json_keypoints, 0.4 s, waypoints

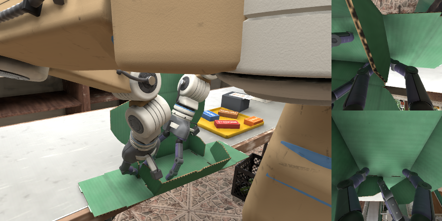R 418 52 829, 3 42 -91, -100 9 0, 79, tips 0 -50 147, 0 46 148. L 439 113 829, 48 -20 -85, 13 98 -15, 0, tips 0 6 145, 0 -8 147. Base. Camera -18 401 1183, 73 -60 -32, -63 -78 4
{"right": {"points": [413.6, 1.3, 937.3, 467.3, 47.6, 828.5, 368.3, 56.3, 828.8], "thumb": [0.0, -50.2, 146.9], "index": [0.0, 45.8, 148.1]}, "left": {"points": [381.2, 137.0, 931.2, 440.5, 123.0, 827.4, 438.0, 103.4, 830.5], "thumb": [0.0, 5.7, 145.0], "index": [0.0, -7.7, 146.6]}, "base": [0.0, 0.0, 0.000]}

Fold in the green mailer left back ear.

{"right": {"points": [405.5, -46.6, 1007.4, 482.7, -2.4, 898.8, 337.2, 10.3, 898.6], "thumb": [0.0, -75.3, 145.7], "index": [0.0, 74.1, 146.3]}, "left": {"points": [379.8, 137.3, 927.5, 438.3, 123.9, 823.1, 435.7, 104.3, 826.1], "thumb": [0.0, -7.3, 139.0], "index": [0.0, 15.3, 133.7]}, "base": [-0.2, 0.1, 0.000]}
